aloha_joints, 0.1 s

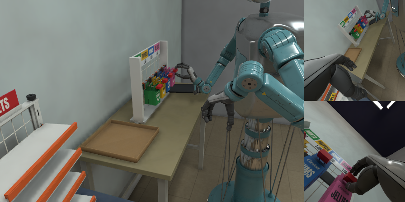R joints 12 55 -64 84 -98 -100 147, 420 -417 204, 96 -26 6, -6 2 100, 30, tips 16 24 124, 25 70 125, 9 70 125. L joints -21 45 53 129 91 -98 -35, 273 411 273, 0 0 -100, -71 71 0, 70, tips 15 -4 125, 24 -89 126, 7 -90 126. Torso joints 375. Base. Camera 410 1203 703, 10 -91 -40, -99 -10 -4
[-0.361, 0.787, 0.929, 2.246, 1.580, -1.711, -0.608, 0.73, 0.015, -0.004, 0.125, 0.024, -0.089, 0.126, 0.007, -0.090, 0.126, 0.210, 0.967, -1.119, 1.461, -1.706, -1.739, 2.560, 0.32, 0.016, 0.024, 0.124, 0.025, 0.070, 0.125, 0.009, 0.070, 0.125, 0.375, 0.000, 0.000, 0.000]

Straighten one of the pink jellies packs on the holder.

[-0.361, 0.788, 0.929, 2.246, 1.580, -1.711, -0.608, 0.73, 0.015, -0.005, 0.125, 0.024, -0.089, 0.126, 0.007, -0.090, 0.126, 0.211, 0.968, -1.118, 1.461, -1.705, -1.739, 2.560, 0.32, 0.015, 0.024, 0.124, 0.024, 0.070, 0.125, 0.006, 0.070, 0.125, 0.375, 0.000, 0.000, 0.000]
